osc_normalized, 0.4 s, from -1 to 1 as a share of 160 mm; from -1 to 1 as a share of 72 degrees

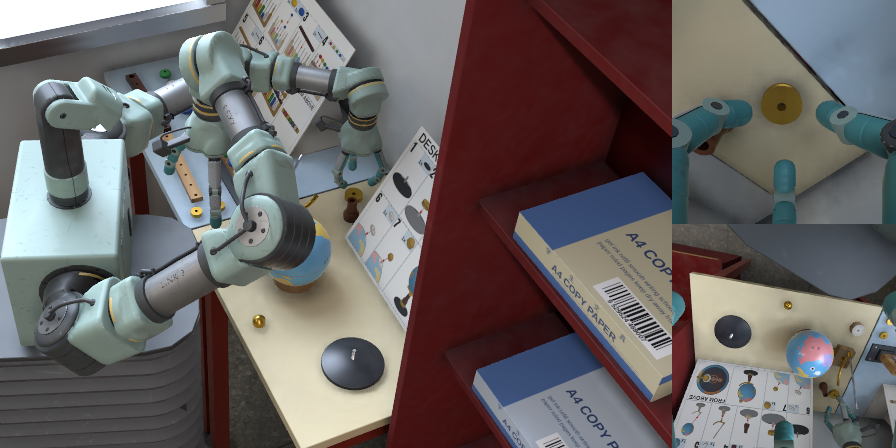R 251 8 427, 0 0 -100, 0 100 0, 142, tips 0 -82 147, 71 41 147, -71 41 147. L 558 416 63, 0 0 -100, -9 100 0, 53, tips 0 34 147, 30 -17 147, -30 -17 147. Base. Camera 243 -1192 1533, 12 70 -70, 99 -11 7

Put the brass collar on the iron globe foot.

[-0.001, 0.000, 0.000, 0.000, 0.000, 0.000, -1.00, 0.000, 0.000, 0.000, 0.000, 0.000, 0.000, 0.000, 0.000, 0.000, -0.003, -0.003, -0.004, 0.000, 0.000, 0.000, 0.26, 0.000, 0.000, 0.000, 0.000, 0.000, 0.000, 0.000, 0.000, 0.000, 0.000, 0.000, 0.000]
